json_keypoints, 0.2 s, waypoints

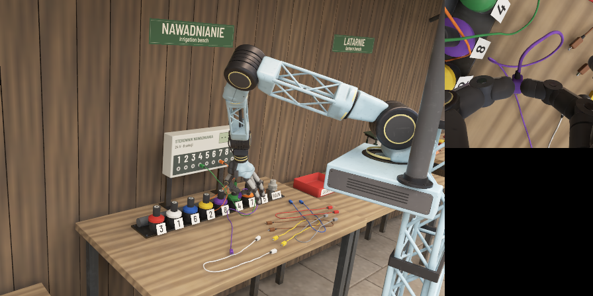R 683 -165 149, 5 -25 -97, -97 -23 1, 6, tips 0 -17 159, 30 93 177, 0 12 161, -30 93 176. Camera -219 1373 868, 53 -80 -28, -82 -57 8
{"arm": {"points": [677.6, -134.5, 265.0, 695.8, -161.7, 148.8, 670.9, -167.6, 149.1], "thumb": [0.0, -17.1, 159.2], "index": [30.3, 93.4, 176.5], "middle": [0.0, 11.8, 161.2], "ring": [-30.3, 93.3, 176.5]}}

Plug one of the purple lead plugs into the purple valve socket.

{"arm": {"points": [639.8, -167.3, 197.5, 638.1, -148.3, 78.6, 618.2, -147.7, 80.7], "thumb": [0.0, 2.9, 145.2], "index": [30.3, 94.5, 176.5], "middle": [0.0, -18.2, 138.2], "ring": [-30.3, 94.4, 176.5]}}
